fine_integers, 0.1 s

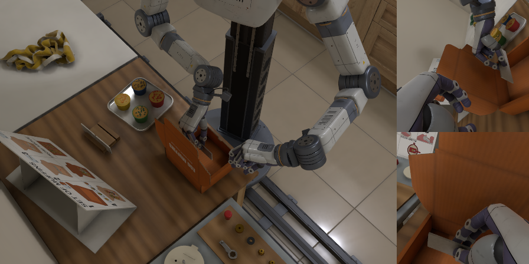R 383 65 892, 19 38 -91, 94 -35 5, 0, tips 15 40 124, 23 53 125, 6 53 125, -10 42 56, -22 42 51. L 444 235 999, 35 -30 -89, 6 95 -30, 24, tips 15 -27 125, 24 -66 125, 6 -66 125, -10 -40 66, -22 -39 60. Base. Camera 1037 437 2164, -46 -27 -85, -50 87 0
38299,6460,89222,-23564,-16539,-5627,0,1471,3983,12395,2331,5308,12545,575,5341,12486,-1000,4215,5628,-2174,4169,5131,44427,23524,99898,0,27454,-4387,2394,1507,-2717,12450,2386,-6612,12487,600,-6609,12544,-971,-4040,6563,-2158,-3937,5965,0,0,0

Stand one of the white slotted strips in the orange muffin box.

38669,8237,89097,-23626,-16401,-5701,4,1686,5174,11970,2216,4671,12334,544,4768,12204,-1046,4168,5678,-2124,4125,5163,44418,23481,99906,1,27448,-4401,2373,1508,-2800,12399,2386,-6655,12469,602,-6636,12547,-973,-4042,6545,-2141,-3939,5961,5,3,0
